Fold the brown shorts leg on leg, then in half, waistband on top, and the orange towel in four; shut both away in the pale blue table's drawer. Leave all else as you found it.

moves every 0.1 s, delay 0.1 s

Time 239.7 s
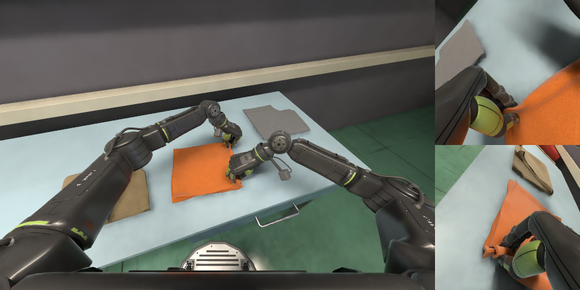C549 R517627319490600499402490485004t514536624i521554625m504555625r487549622l472550609e605585284 L515626364495600499401495485003t516471624i522452625m503454625r487453622l472451609e439573311 E500549

R500501498500500498500m501487494 L498500499
R500496498500501497500i498476488 L497495499
R498491497499501497500t507540478 L494488499t505457479
R495484497500500496500 L491481499501501498500
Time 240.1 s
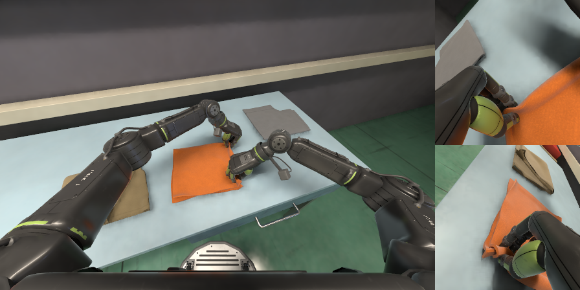C549 R517625319493600499401493486003t514536624i521554625m504554625r487549622l473549609e605584284 L513624363495600499401495485003t516471624i522452625m503454625r487453622l472451609e437572311 E500549

R492480497501500495500 L489478498501501497500t505457479
R490480496501500494500m501487494 L487479497501500497500
R488480496500500494500 L486479497501500497500
R486480497500500494500 L484479497501500495500
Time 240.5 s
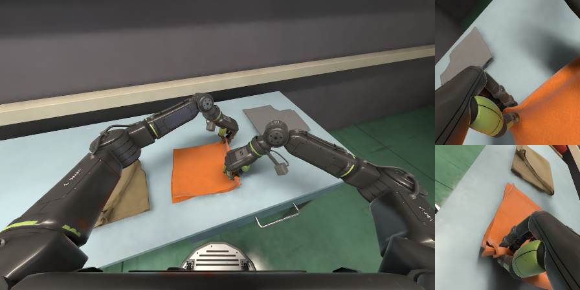C549 R514618318500600500401500485003t514536624i521554625m503554625r487549622l473549609e602581289 L509616363499600500401499486003t516471624i522452625m503454625r487453622l472451609e432570311 E500549

R482481496501500494500t507541478i498476489 L482480497501500494500
R480483495501500494500 L480482497501500494500
R479486495501500494500 L479485497501500493500
R478488496501500494500t507542477i498476488m503487494 L478488497501500493500
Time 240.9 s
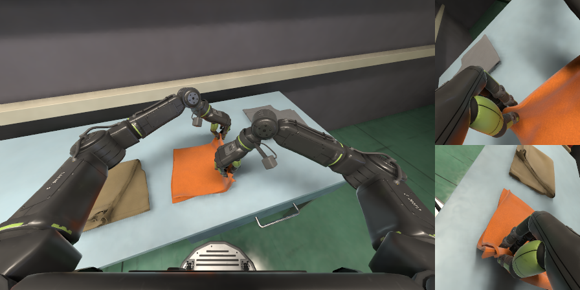C549 R507610317509600501401509485003t514535624i521553626m502553625r487549622l473549609e595578297 L502608362507600502401508486003t516470624i522451625m503454625r487453622l472451609e422570309 E500549

R477491496501500494500 L477490496501500494500e477501491
R477493495501500493500 L476491496501500494500
R476493495501500493500 L476493496501500493500
R476494495501500494500i497476488 L475495496500500493500
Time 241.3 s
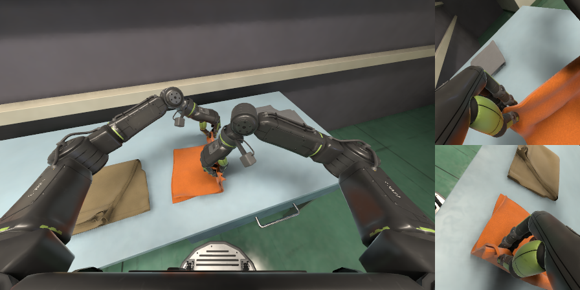C549 R497607316519598502403519485003t515536624i522553626m507553625r487549622l473549609e583574305 L493605360517598503403517486002t516470624i522450625m503454625r487453622l472451609e411571304 E500549

R476496495501500494500 L475496497501500493500
R476499495501500493500 L476499496501501493500
R476502495501500493500 L476502496501500493500
R477505495501500493500 L476504497501500493500
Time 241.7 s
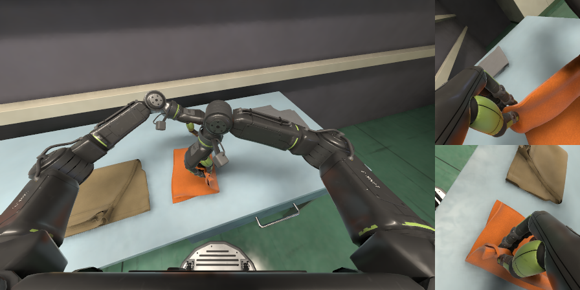C549 R487606314529596504405529486003t515535624i522553626m507553625r487549622l473549609e569570310 L483604359527596504405528486002t516469624i522450626m503454626r487453622l472451609e403575298 E500549

R477507495502500493500 L476506497501500493500
R478509495501500493500 L477508497501500493500
R480511495501500494500 L479510497502500493500e489509486
R481512496501500494500e472494501 L481512497502500493500
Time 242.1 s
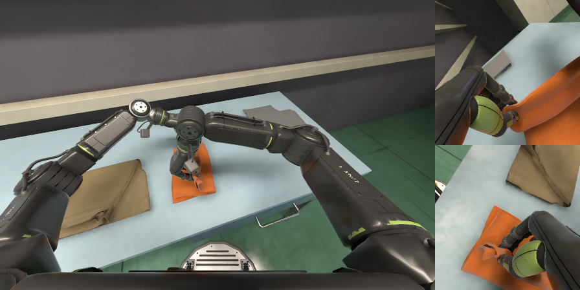C549 R477610313539592505409540486003t515535624i522553626m507553625r487549622l473549609e555568313 L473607357537593506408538487002t516469624i522449626m503453626r487453622l472451609e396580291 E500549

R483514496501500493500e473488501 L482513497501500493500
R484516496501500493500e473491499 L483516497501500493500
R486516497501500494500e475497497 L485516498501500493500
R490514497501500496500 L489514498501500495500
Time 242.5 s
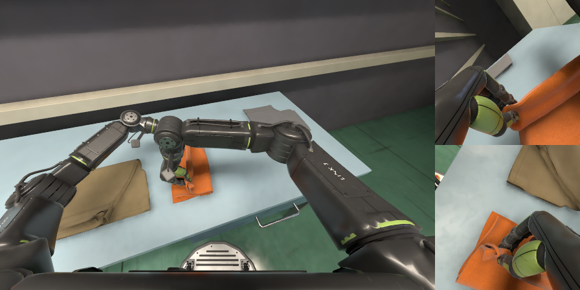C549 R469617312550586507415551487003t515535624i522553626m507553625r487549622l473549609e540565312 L465615356548587507414549488002t516468624i522449626m503453626r487453622l472451609e393585284 E500549

R494509498501500498500 L494509499501500497500
L498503499
hold
hold
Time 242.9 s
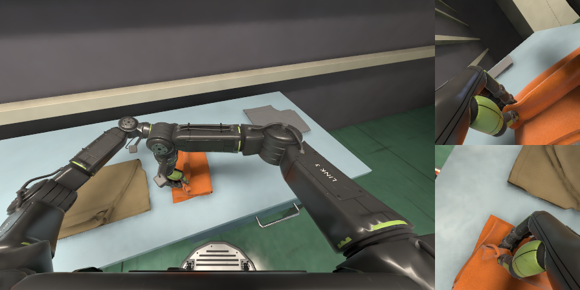C549 R468619311552585507416552488003t515535624i522553626m507553625r487549622l473549609e537565312 L463617356551586508415551488002t516468624i522449626m503453626r487453622l472451609e393587282 E500549

hold
R499501498500500499500 L499501500500500499500
R497503498 L497503499500500498500
R495505497500500498500 L495506498500499497500
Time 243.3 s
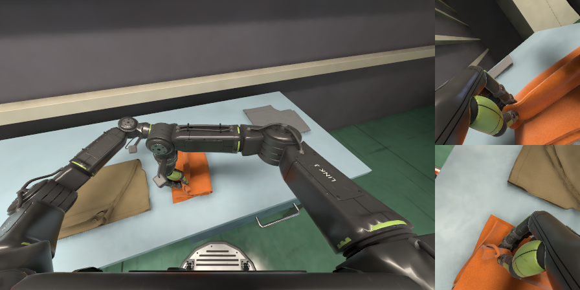C549 R467620311552585507416553488003t515535624i522553626m507553625r487549622l473549609e536566311 L462618356552585508416552488002t516468624i522449626m503453626r487453622l472451609e393588282 E500549

R494505496501500497500 L494507498501499497500
R495505497 L495506498501500497500
R497503497500500499500 L497505499500500498500
R500501498500500499500
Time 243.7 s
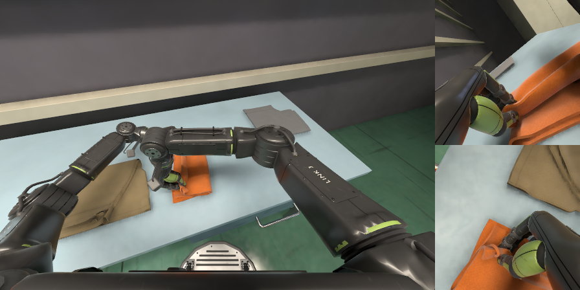C549 R465622311555583508418556488003t515535624i522553626m507553625r487549622l473549609e532566310 L460621356555583508418556488002t516468624i522449626m503453626r487453622l472451609e393590280 E500549

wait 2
L501499499
hold
R500499498t506541479 Lt504461481m502511492
R499499498500500503500t504531487i498485493m498493496r500503500l499504501 L499499499500500502500t503469487i497517492m502504495r500495500l499496501
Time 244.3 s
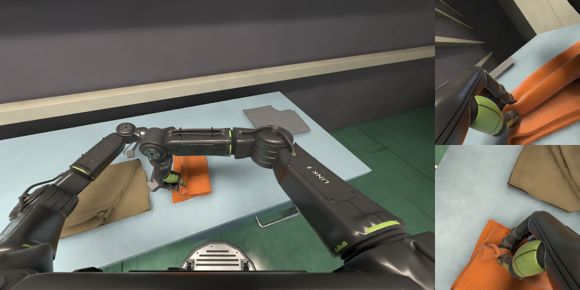C549 R465623311555583508418556488003t515535624i522553626m507553625r487549622l473549609e532566310 L460621355555583508418556488002t516468624i522449626m503453626r487453622l472451609e393590280 E500549

R497499498499500506500t501510496i499502498m497504499r500508500l498511501 L496500499500500505500t500490497i499498499m500491498r499487501l499488501
R495499498499500508500t501494500i500515501m498512500r500519501l499519501 L493499498499500509500t499504501i499494498m499486500r500485501l500481501
R494499497499500510500t501491500i500512499m499511499r500515500l500513500 L491499498499500511500t498507501i498486499m500486499r501490499l501487499
R492499497498500512500t501489501i500509499m500509500r500510499l501506499 L490500498499500512500t499509501i498488498m500488500r501491499l501494499
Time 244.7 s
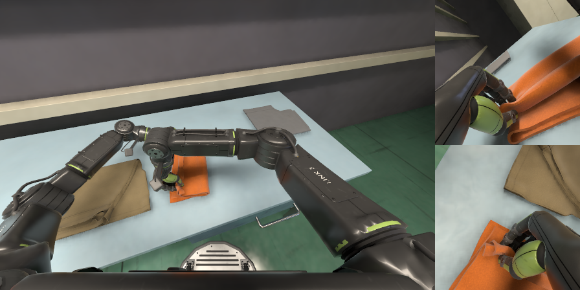C549 R462623310545589507412546487018t515532624i521565626m504564625r487566623l471566610e535569310 L456621355545589507412546487016t515469624i521440625m504438625r487438622l472434610e391586281 E500549

R491500498498500512500i500502499m500504500r500502499l501503499 L490500497498500512500i499490499m500493500l501497499
R491500498498500512500t500498500m500501500 L491499497498500512500t500501500i500499500m500499500r500497500
R490501498499500512500t500501500i500499500m500499500r500499500 L490500497498500512500i501502501
R490500497499500511500i500499500e507505500 L490500497498500510500t501492499i501500500m500501500r500502500l500501500
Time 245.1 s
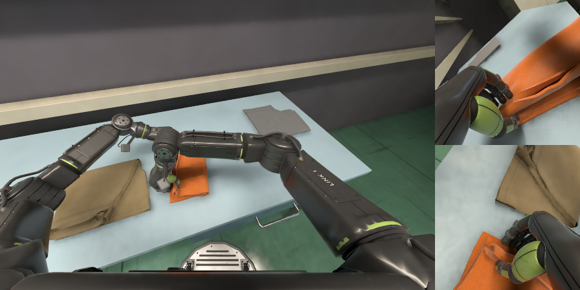C549 R457623309531595504406531486027t515526624i521567625m504568625r487568622l472568609e539572310 L451622354530595505406531486027t515474624i521431625m504432625r487433622l473432609e389583281 E500549

R490500497499500509500m500499500e505501501 L490499497499500509500t501486497i500503499m500502499e496489503
R489499498499500508500t501502500e502500500 L489499497499500508500t501482495i499505498m500504499r500502500l500502500
R489499497499500507500 L488499498499500507500t501489497m500503499
R489500497499500506500e498502499 L489499497499500506500t500497499i500502500r500501500l500501500
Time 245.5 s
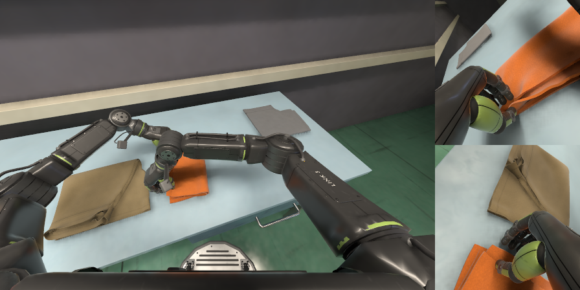C549 R451624309517598503403518486025t515527624i521567625m504567625r487567622l472569609e541573310 L446623353517598503403518485008t516458621i521435624m504435624r487435622l473433609e387578282 E500549

R489499497499500506500 L490498497499500505500t500504502i500499501r500502500l500502500
R492498498500500504500 L492498497500500504500t499506503i500498501m500500501
R495498498500500502500t500499500 L494498498t499506502r500502500
R497499499 L497499499500500501500l500501500
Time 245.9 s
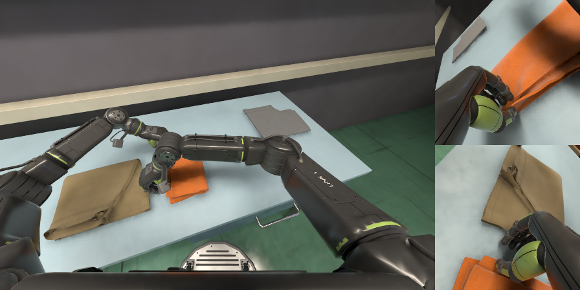C549 R446624308511599502402511486024t515528624i521566625m504567625r487567622l472569609e540574310 L441622353511599502402511485012t515462623i520434625m504435625r488437621l473435609e385576281 E500549

Lt500503501r500502500l500502500
R501499499 Li501499500r500501500
Lt500502501
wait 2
R502499499 L502499499t500501500
R503499499 L503499498
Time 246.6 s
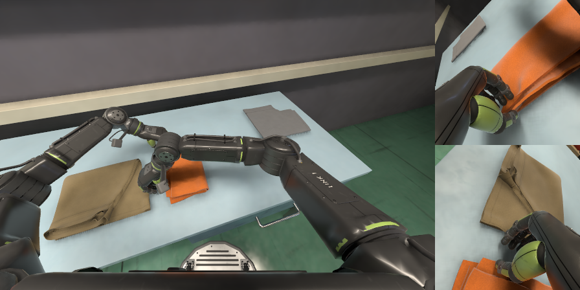C549 R446624308511599501402511486025t515527624i521566625m504567625r487567622l472569609e539575309 L440622353510599502402511485016t515466624i521433625m504435625r488439621l472437609e385576282 E500549

hold
hold
hold
R499489499500501502500t500493500i500507500m500507500r500507500l500507500 L498489499499500501500t500502500i500498500m500499500r500499500l500498500
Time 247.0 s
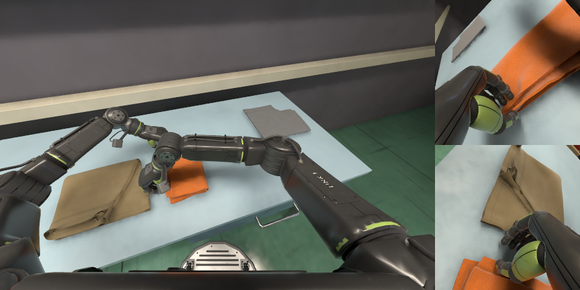C549 R447624308511599501402511486025t515527624i521566625m504567625r487567622l472569609e540575310 L441622352510599502402511485017t515466624i521433625m504436625r488439621l472437609e385576281 E500549

R498478499500502503500e501485505 L494478499499498503500t500508501i500495501m500494501r500493500l500493500
R500474499500504503500m500505500e504478507 L491473498499496503500t500514501i500492501m500490501r500489500l500488500
R503475498500506504500e508482506 L489474496499495503500t500514500i500493500m500490500r500489500l500488500
R510479499501508504500 L489478495499494503500r500491500l500491500
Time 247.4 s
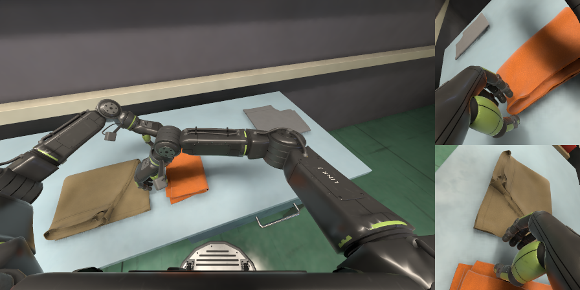C549 R446614308505600501401505491038t515520624i521573625m504573625r487574622l472575609e543568312 L437613352506600501402506480038t515479625i521426626m504427626r487429622l472426609e383571280 E500549

R518482501502511503500 L489482495499492503500
R525484501502513503500 L489485494499491503500
R531485502502515503500 L490486493499490503500
R535487502503516503500 L491488492500490502500
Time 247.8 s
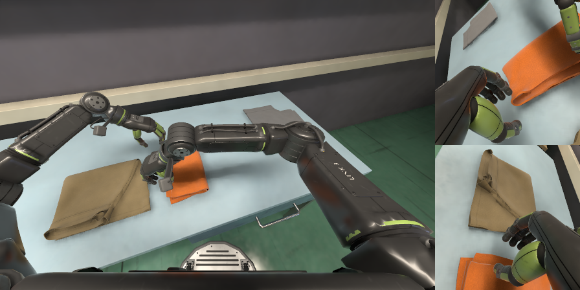C549 R456607309501600504401501511038t515520624i521573625m504573625r487574622l472576609e555565313 L431606349502600500406502467044t515483624i521424625m504424625r487424622l472421609e379567276 E500549

R537489502503516502500 L491490493500490502500
R537491503503515502500e533505495 L493492494500491501500
R537493503503515502500 L495493496500492500500
R536495504502514502500 L497494498500492500500
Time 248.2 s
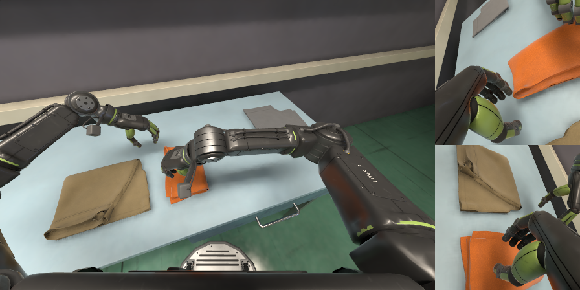C549 R470603310498600508405496532038t515520624i521573625m504573625r487574622l472576609e566566312 L428603347500600500411500455044t515483624i521424625m504424625r487423622l472421609e375565272 E500549

R535495505502514503500 L498494499500492501500
R534496506503514503500 L498495499501492501500
R534496507503513502500 L498495498501493500500
R535496509503513502500 L498495499501493500500
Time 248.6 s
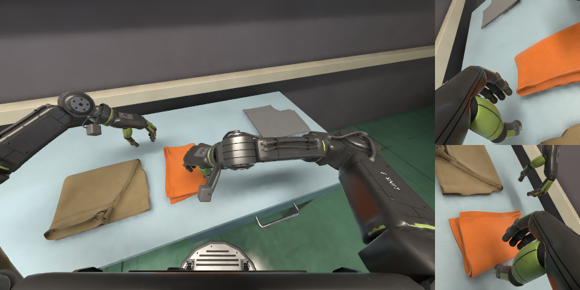C549 R485602313496599513415490551038t515520624i521573625m504573625r487574622l472576609e581568308 L426602347500600500417500445044t515483624i521424625m504424625r487423622l472421609e374563269 E500549

R537497510503513503500 L499495499501493500500
R537497512503514503500 L499496499501493500500
R538497513503514503500 L499496500501493500500
R538498514503513502500e531496479 L499496500501494500500
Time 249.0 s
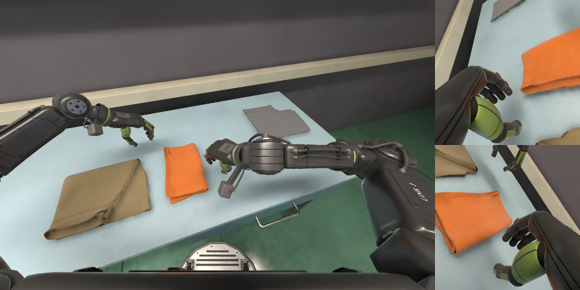C549 R501600319495598518428484567038t515520624i521573625m504573625r487574622l472576609e595569301 L425600347500600502423501436044t515483624i521424625m504424625r487423622l472421609e372562267 E500549

R539498515503513502500 L499496500501494501500
R539498516503513503500 L499496501501494501500
R540499517503514503500 L499496501501494500500
R542500519503514503500 L499497501502494500500
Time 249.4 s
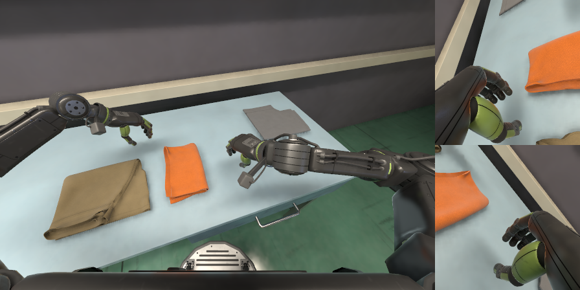C549 R520600328495597524446477581038t515520624i521573625m504573625r487574622l472576609e611568287 L424598348499600503431502428044t515483624i521424625m504424625r487423622l472421609e371561265 E500549

R542501520503514503500 L499497501502494500500
R543502521503514502500 L499497502502494499500
R543503522503513502500e518492474 L499498502502494499500
R545504523504514503500e516492474 L499498503502495500500
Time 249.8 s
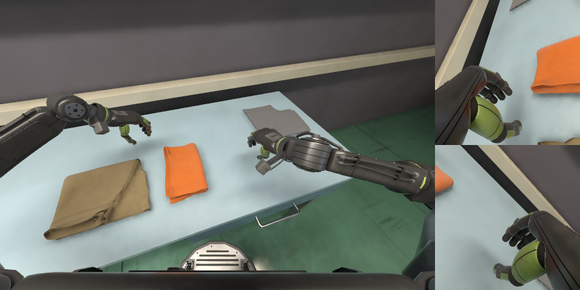C549 R536601336497596528463472589038t515520624i521573625m504573625r487574622l472576609e619567277 L423598349500600506437504423044t515483624i521424625m504424625r487423622l472421609e371561264 E500549

R544504522504514503500 L500498503502495500500
R536504518503511502500 L501499502502496499500
R526503513502507501500 L500499502501497500500
R514501507501504500500
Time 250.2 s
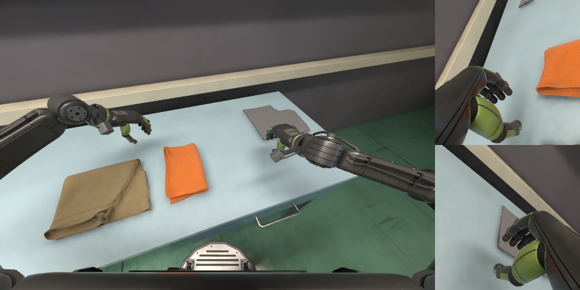C549 R553603345499594533480467592038t515520624i521573625m504573625r487574622l472576609e624564268 L423598351500600508442507419044t515483624i521424625m504424625r487423622l472421609e370561264 E500549

hold
R500499499
hold
hold
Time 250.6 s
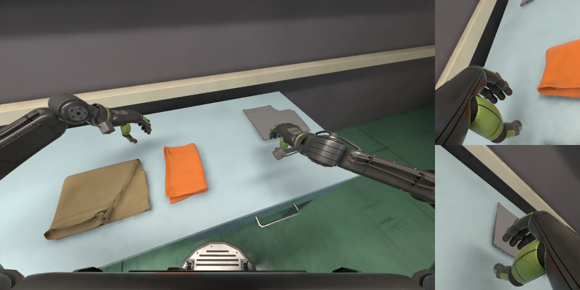C549 R556603347500594534482467593038t515520624i521573625m504573625r487574622l472576609e625564266 L423598351499600508443506418044t515483624i521424625m504424625r487423622l472421609e371561264 E500549

L500499499
hold
R499499500 L499499499
hold
R500499499
hold
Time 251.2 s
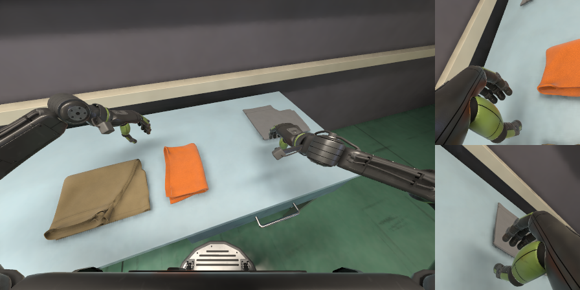C549 R555603347500594534482467593038t515520624i521573625m504573625r487574622l472576609e625564267 L423598351499600508443506418044t515483624i521424625m504424625r487423622l472421609e370561264 E500549

hold
B498499501
B493497503
B486494505
R501498497501500501500 L501498497501500500500 B478491508
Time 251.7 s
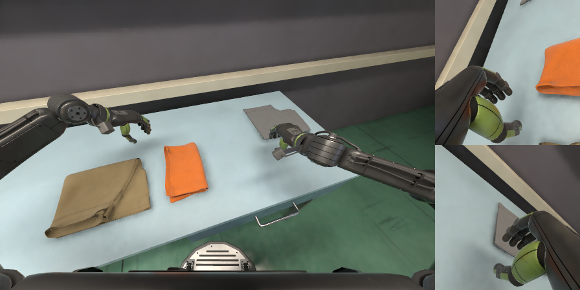C549 R555604346500594534482467593038t515520624i521573625m504573625r487574622l472576609e626564265 L423598351500600508443506418044t515483624i521424625m504424625r487423622l472421609e371561262 E500549

L502497496 B470487511
B464484514
R502499498 B458481516
B453479518
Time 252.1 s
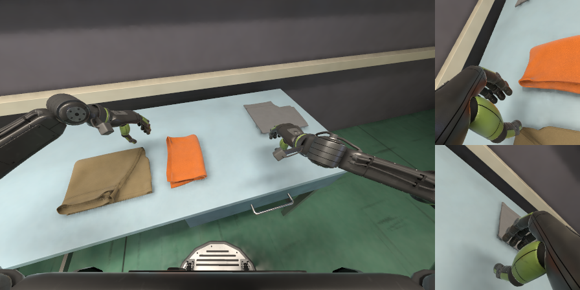C549 R555603346499594534482466592038t515520624i521573625m504573625r487574622l472576609e625564267 L423598351500600509443507418044t515483624i521424625m504424625r487423622l472421609e370561266 E500549

B448477520
B445476522
B441474523
B438472524
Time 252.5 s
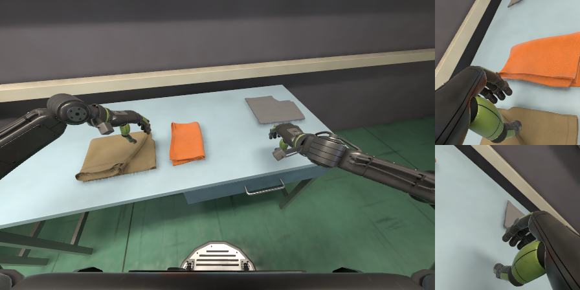C549 R555603346499594534482466592038t515520624i521573625m504573625r487574622l472576609e624564268 L423598351500600508443507418044t515483624i521424625m504424625r487423622l472421609e370561268 E500549

B436471524
B437472524
B438472524
B439473524
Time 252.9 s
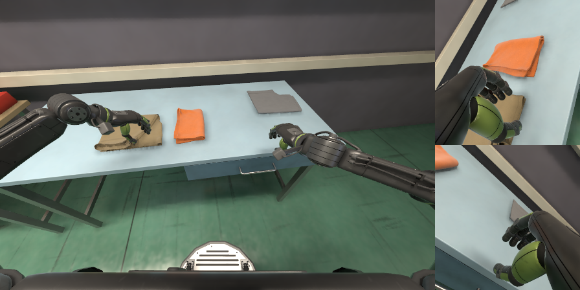C549 R555603347499594535482466592038t515520624i521573625m504573625r487574622l472576609e624564269 L423598352500600509443507418044t515483624i521424625m504424625r487423622l472421609e369561269 E500549

B441474523
B443475522
B448477520
B453479518
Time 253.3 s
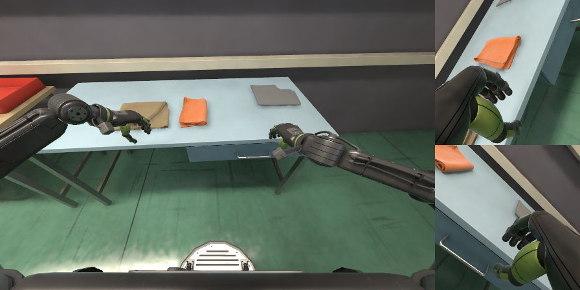C549 R555603347499594534482466592038t515520624i521573625m504573625r487574622l472576609e624564269 L423598352500600509443507418044t515483624i521424625m504424625r487423622l472421609e370561268 E500549

B458481516
B463484514
B470487512
B478490509
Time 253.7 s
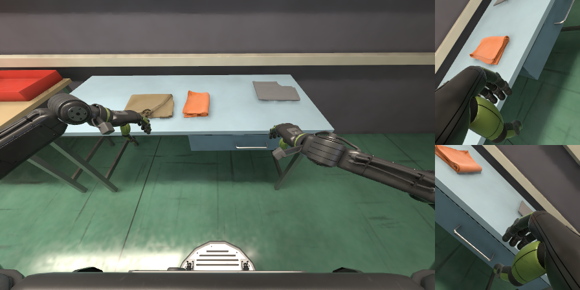C549 R555603347499594535482466592038t515520624i521573625m504573625r487574622l472576609e624564268 L423598352499600509443507418044t515483624i521424625m504424625r487423622l472421609e369561267 E500549

B485494506
B493497502
hold
hold
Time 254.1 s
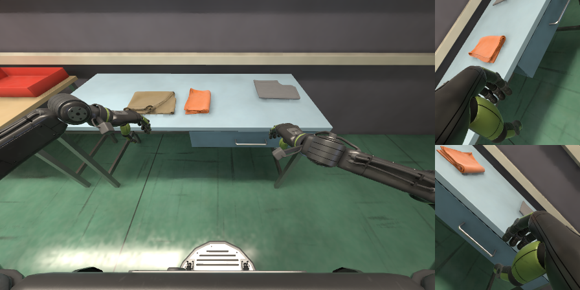C549 R555603347499594535482466592038t515520624i521573625m504573625r487574622l472576609e625564267 L423598352499600509443507418044t515483624i521424625m504424625r487423622l472421609e370561265 E500549

hold
hold
hold
R498507502502501501500
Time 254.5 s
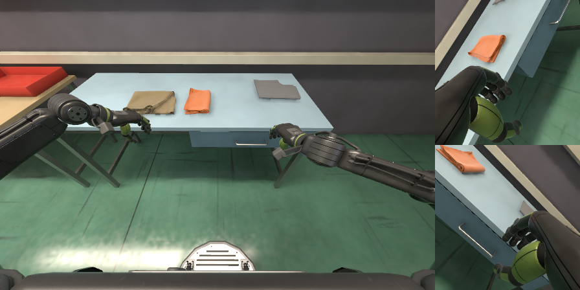C549 R555604347499594534482466592038t515520624i521573625m504573625r487574622l472576609e625564266 L423598351500600508443507418044t515483624i521424625m504424625r487423622l472421609e370561264 E500549

R495517508504503501500
R492527514506505501500
R490533519507505502500
R490535521508505503500
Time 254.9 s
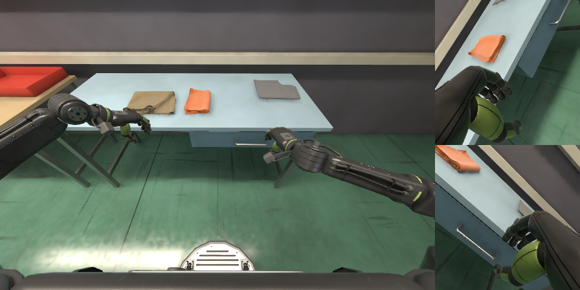C549 R552615353499591542489459590038t515520624i521573625m504573625r487574622l472576609e620574271 L423598351500600508443507418044t515483624i521424625m504424625r487423622l472421609e370561264 E500549

R491533522509505502500
R492531524509504502500e480527511
R493530526509503502500
R493529529509503502500
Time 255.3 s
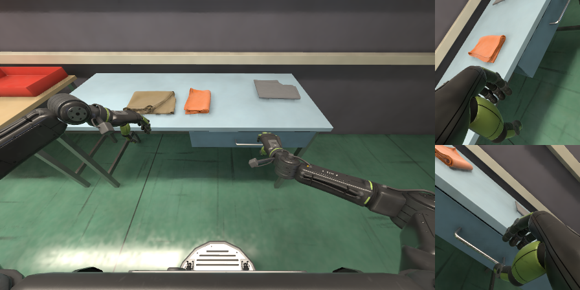C549 R548629365500585553495447585038t515520624i521573625m504573625r487574622l472576609e612586275 L423598351500600509443507418044t515483624i521424625m504424625r487423622l472421609e370561264 E500549

R493527530508503502500
R495520525506502502500
R498513518505501501500
R500506509
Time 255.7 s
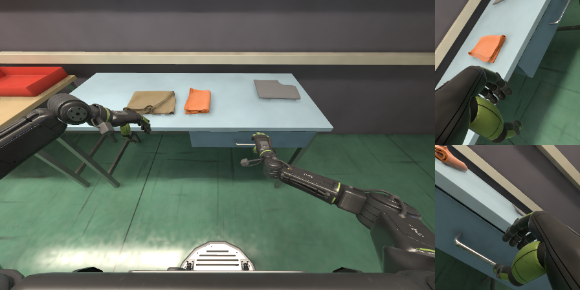C549 R546638375499580560499440580038t515520624i521573625m504573625r487574622l472576609e604594278 L423598351500600509443507418044t515483624i521424625m504424625r487423622l472421609e371561263 E500549

R500500503
hold
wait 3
R502498500
hold
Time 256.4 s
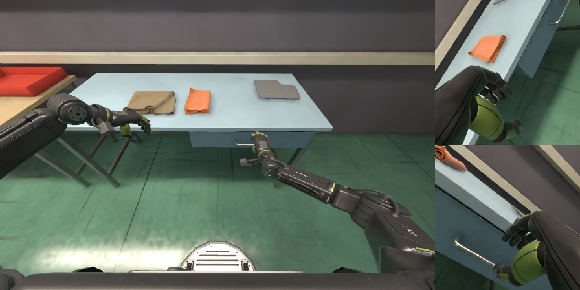C549 R546639377499579561499439579038t515520624i521573625m504573625r487574622l472576609e601596278 L423598351500600509443507418044t515483624i521424625m504424625r487423622l472421609e370561264 E500549

hold
hold
R500501502t500504500i500499500m500499500r500496500l500497500
R500505504t501515497i500493499m500496499
R499509507t500506499i500498500m500498500r500497500e492503506
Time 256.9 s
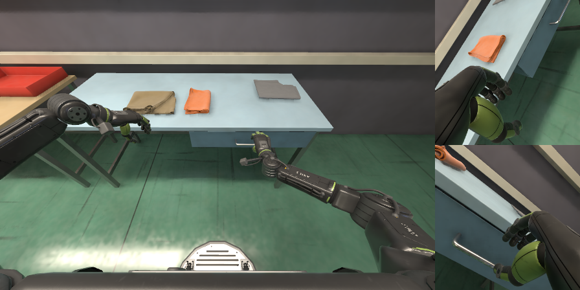C549 R546639378499579561499439579038t515521624i521573625m504573625r487573622l472575609e601596279 L423598351500600509443507418044t515483624i521424625m504424625r487423622l472421609e370561264 E500549

R498512509t501515496i500492499m500495499e489504507
R499512511t499494502i500501501m500499501e488505506
R500513510e488506505
R500513510t499490502e488506505
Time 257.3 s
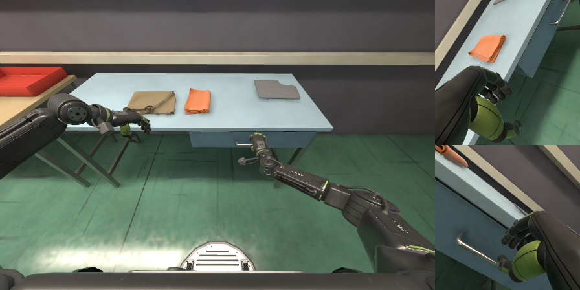C549 R545645383499579561499439579023t515530623i521568625m504569625r487570622l472573609e596598281 L423598351500600509443507418044t515483624i521424625m504424625r487423622l472421609e371561264 E500549

R500512509501501500500t500496500i500501500e488505505
R501509507
R500506505
R501503502
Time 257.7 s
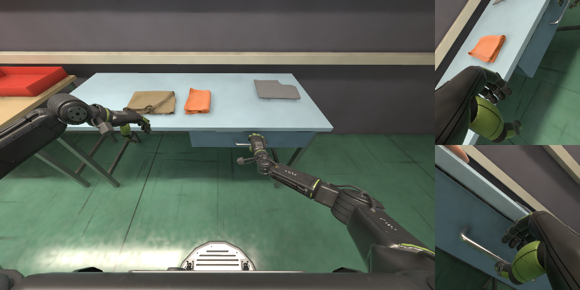C549 R545651387500578562500438578031t515524624i521570625m504570626r487570622l472573609e591600283 L423598351500600509443507418044t515483624i521424625m504424625r487423622l472421609e371561263 E500549

hold
R501499499
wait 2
R501500500
R501501501
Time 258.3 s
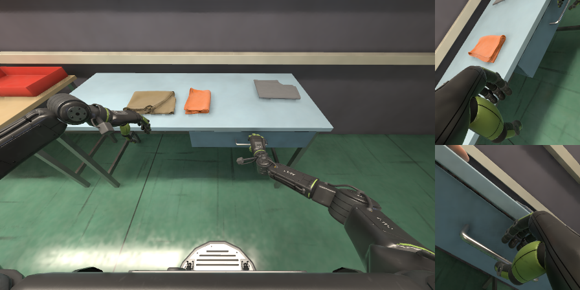C549 R545651387500579562500438579031t515524624i521570625m504570626r487570622l472573609e591600283 L423598351500600509443507418044t515483624i521424625m504424625r487423622l472421609e371561263 E500549

R500503502
R500503503
R501503503
R501503503
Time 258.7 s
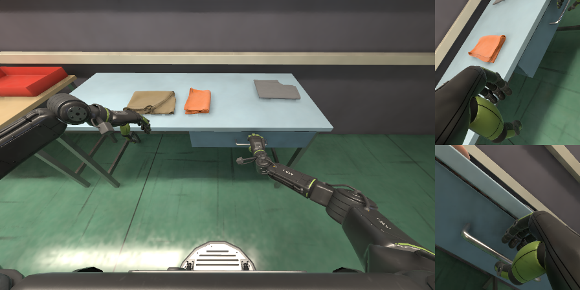C549 R545653388500579562500438579031t515524624i521570625m504570626r487570622l472573609e589601284 L423598351500600509443507418044t515483624i521424625m504424625r487423622l472421609e371561263 E500549

R500503502500499501500
R501503502
R501503502
R500504502
